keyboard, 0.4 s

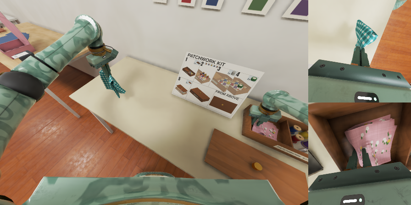R 609 567 274, 21 97 -13, 83 -25 -50, 15. L -247 351 456, -1 100 0, -55 -1 -84, 2. Base. Head 1 53. Camera 594, 0 80 60, 100 0 0

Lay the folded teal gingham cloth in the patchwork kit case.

R> a9 r4 w5 i5 j9 L> r68 s39 x2
